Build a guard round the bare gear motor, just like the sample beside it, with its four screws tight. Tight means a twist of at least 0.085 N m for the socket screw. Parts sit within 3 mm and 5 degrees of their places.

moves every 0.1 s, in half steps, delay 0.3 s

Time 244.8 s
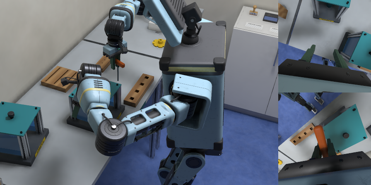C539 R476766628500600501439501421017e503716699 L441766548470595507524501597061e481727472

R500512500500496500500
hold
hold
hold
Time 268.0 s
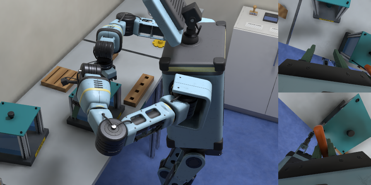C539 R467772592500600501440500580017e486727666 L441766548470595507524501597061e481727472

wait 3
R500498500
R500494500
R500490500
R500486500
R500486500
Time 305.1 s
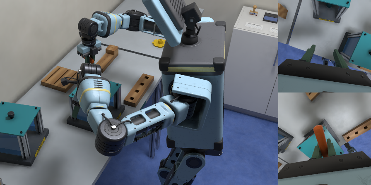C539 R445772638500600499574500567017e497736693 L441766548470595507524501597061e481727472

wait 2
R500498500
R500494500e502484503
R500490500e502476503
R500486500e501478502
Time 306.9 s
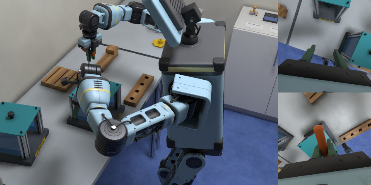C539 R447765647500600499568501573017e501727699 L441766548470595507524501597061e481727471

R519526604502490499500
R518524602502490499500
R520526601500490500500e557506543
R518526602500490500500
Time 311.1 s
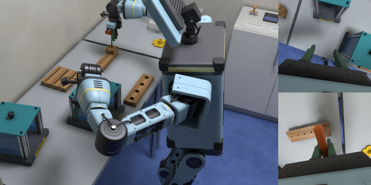C539 R468804757502600499537500593017e537742726 L441766548470595507524501597061e481727472

R500530500
R500528500
R499524498
R499516498
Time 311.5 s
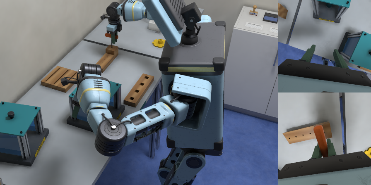C539 R468809757502600499537500593017e536745726 L441766548470595507524501597061e481727472

R500512500
R500506500
hold
hold
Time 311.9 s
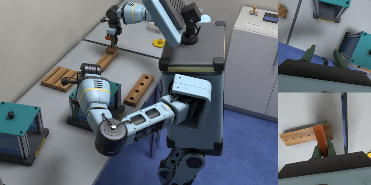C539 R468813757502600499538500593017e536746725 L441766548470595507524501597061e481727472

R500498500500500500522
hold
R500500500
hold
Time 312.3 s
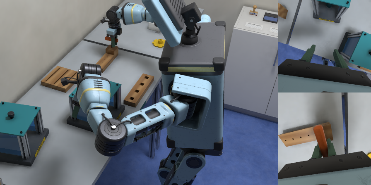C539 R468813757502600499538500593031e535746725 L441766548470595507524501597061e481727472

R500494500
R500482500
R500458500
R500432500
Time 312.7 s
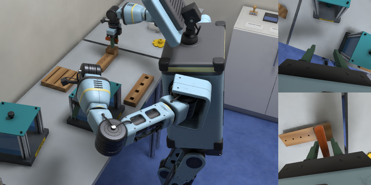C539 R468813757502600499538500593039e535746725 L441766548470595507524501597061e481727472

R502410499501500502500e514460510
R506400498503500505500
R509396496506498513521
R518398495511498522500
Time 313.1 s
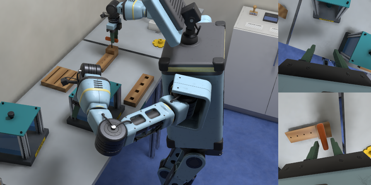C539 R468800757501600499537500593039e538741727 L441766548470595507524501597061e481727472

R523400491514500527500
R526408492515500528500
R521428492513498525500
R514452495508498519500
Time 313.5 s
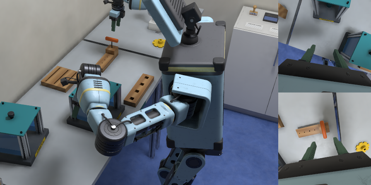C539 R471778756487599507537498593060e552734731 L441766548470595507524501597061e481727472

R507474495504500509500
R502490499
hold
R500500500500500500500
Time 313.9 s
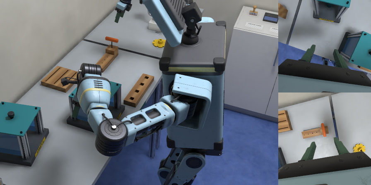C539 R475766755473595514537497593060e563732732 L441766548470595507524501597061e481727472

hold
hold
hold
hold
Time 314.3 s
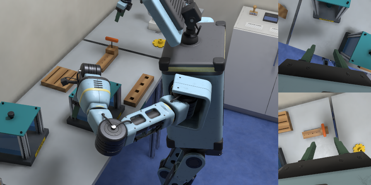C539 R475766755473595514537496593060e563732732 L441766548470595507524501597061e481727472

hold
hold
hold
hold
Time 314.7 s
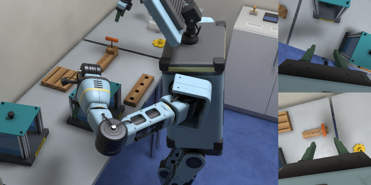C539 R475766755473595514537497593060e563732732 L441766548470595507524501597061e481727472

hold
hold
hold
hold
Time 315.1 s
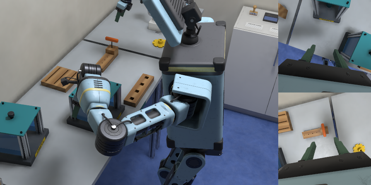C539 R475766755473595514537497593060e563732732 L441766548470595507524501597061e481727472

done
